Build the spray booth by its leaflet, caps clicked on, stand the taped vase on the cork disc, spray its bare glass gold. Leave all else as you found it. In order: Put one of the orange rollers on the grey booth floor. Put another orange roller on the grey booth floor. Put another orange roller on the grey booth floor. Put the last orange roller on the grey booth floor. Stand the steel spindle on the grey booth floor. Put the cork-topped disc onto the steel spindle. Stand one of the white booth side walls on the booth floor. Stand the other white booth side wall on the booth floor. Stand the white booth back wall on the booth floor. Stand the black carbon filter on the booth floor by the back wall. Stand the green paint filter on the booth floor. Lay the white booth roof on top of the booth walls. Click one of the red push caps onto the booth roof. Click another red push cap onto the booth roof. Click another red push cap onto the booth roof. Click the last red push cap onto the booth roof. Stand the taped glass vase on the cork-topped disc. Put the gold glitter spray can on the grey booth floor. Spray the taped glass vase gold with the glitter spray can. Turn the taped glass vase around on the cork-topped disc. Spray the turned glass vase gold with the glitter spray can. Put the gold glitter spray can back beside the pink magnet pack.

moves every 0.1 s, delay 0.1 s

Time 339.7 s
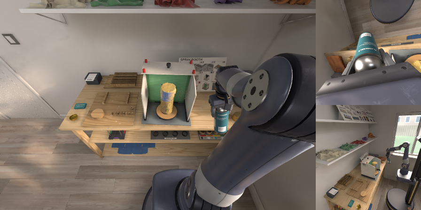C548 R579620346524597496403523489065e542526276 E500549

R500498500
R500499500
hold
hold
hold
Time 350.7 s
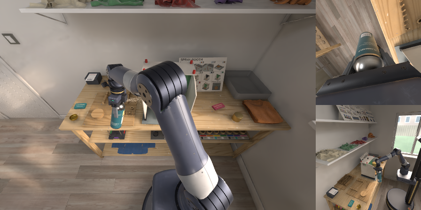C549 R445630355488597477516524596065e502545306 E500549

R511471496501497499500
R523492492500493500500
R536502490500488500500
R545503488500485500500
R550503485500483500500
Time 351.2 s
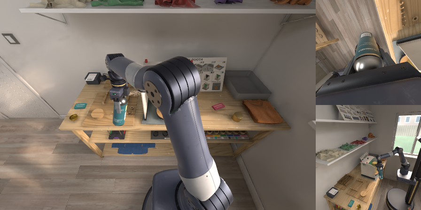C549 R457621352493597477503523597065e510538299 E500549

R552503484500482500500
R553504484499482500500
R552504485499483500500
R552504486500483500500
R553504486500483500500
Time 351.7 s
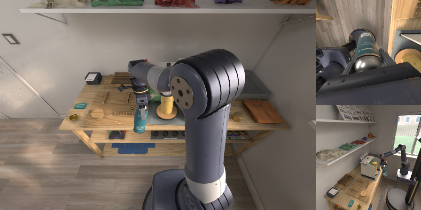C548 R485625344501597476471523593065e523531290 E500549

R553507490500483500500
R553510496501483500500
R551514506503485499500
R547517514505488499500
R543521523507490499500
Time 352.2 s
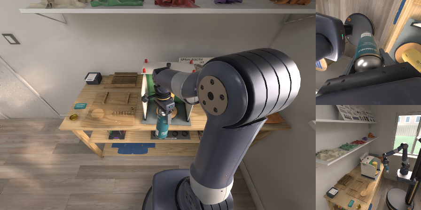C548 R510630342508598480446521582065e530529286 E500549

R537523531508493499500
R531524537508495499500
R527524540509496499500
R525524541509498499500
R524525541509498499500
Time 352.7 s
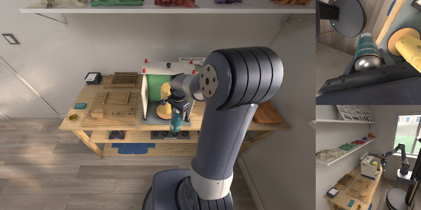C548 R530643359511599496436510576065e533532296 E500549

R523526540509498499500
R520524535508498499500
R512515521505499500500
R504504508
hold
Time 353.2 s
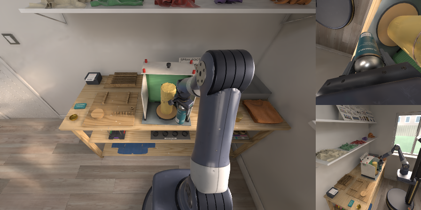C549 R540656377512599510433501575065e536540311 E500549

R500498500
hold
hold
R502511501501500499500
R503523503
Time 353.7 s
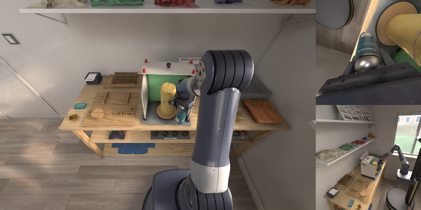C548 R541659379513599511434500575065e536541313 E500549

R502522502
R501515500501500500511
R500507499
hold
hold
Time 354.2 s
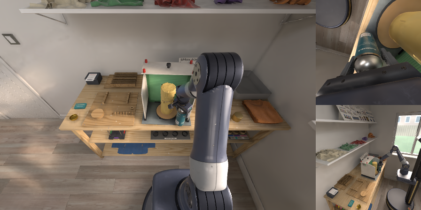C548 R541665380513598513433499575076e536544317 E500549

hold
R501498499
R501495499
R501496499
hold
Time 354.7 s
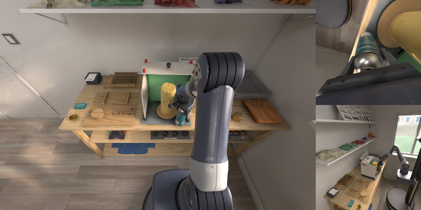C548 R541664380513598512434500575076e536543316 E500549

hold
R500499499500500501460
R500499499500500501460
R501499499500500500460
R500499499500500500460
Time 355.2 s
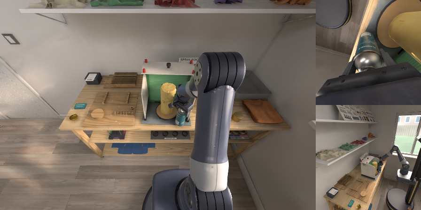C548 R541664379512598512434499575065e536543316 E500549

R500499499500500500490
R500499499500500500490
R500499499500500500490
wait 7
R500498499
hold
hold
R501493492
R502488484
R509487480
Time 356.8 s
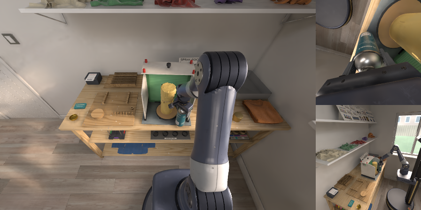C549 R541662376513598512434499575065e536541313 E500549

R517487479500501500500
R527490479500502500500
R534493480500502500500
R538496484500502500500
R539496490500502500500
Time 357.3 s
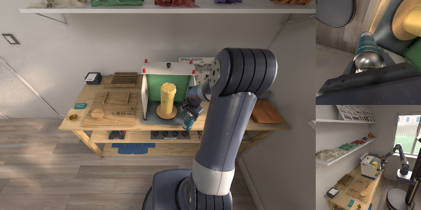C548 R557658366513598512436499576065e543536304 E500549

R540498501500503499500
R541499511500503499500
R542500519
R542501525499502500500
R543503528
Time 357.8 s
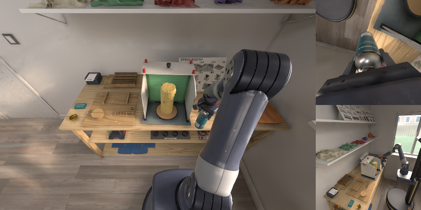C548 R577658371514598511439500579065e551539308 E500549

R543503528500502499500
R541503526500502499500
R539504523500502500500
R537504520
R536502517501501500500
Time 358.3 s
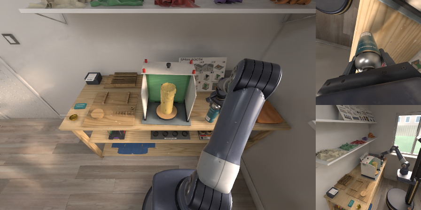C549 R600661386514599509442501581065e563550319 E500549

R534500514
R532500512500501500500
R526502510501501500500
R519504507
R509508503501501499500
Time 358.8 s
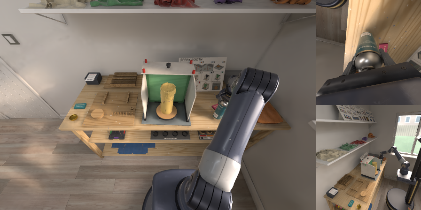C549 R617663393514599510443500582065e572561324 E500549

R502511500
R499508499
hold
hold
R500500499500500500525
hold
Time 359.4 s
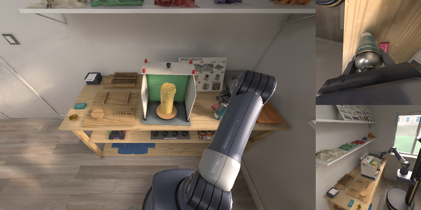C549 R618667394514598510444500583065e574564326 E500549

hold
hold
hold
hold
hold
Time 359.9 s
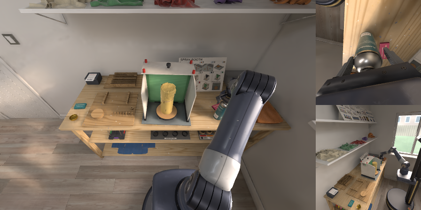C549 R618667394514598510444500583090e575564326 E500549

hold
R498490498
R496479497
R495468496
R495462495
R494462495
R495468496
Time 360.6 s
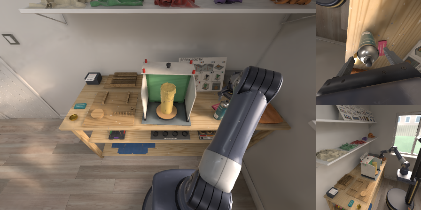C549 R617654393514598510444500583090e571557322 E500549

R496476497
R497483498
R499491499
R500497499
hold
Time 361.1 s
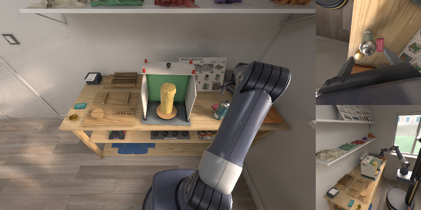C548 R615643392514598510444500583090e569552318 E500549

hold
hold
hold
hold
hold
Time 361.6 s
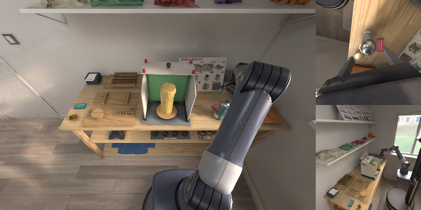C549 R615643392514598510444500583090e569552318 E500549

hold
hold
hold
hold
hold
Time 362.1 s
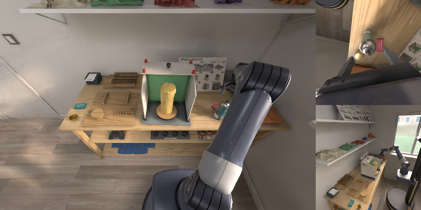C549 R615643392514598510444500583090e569552318 E500549

done
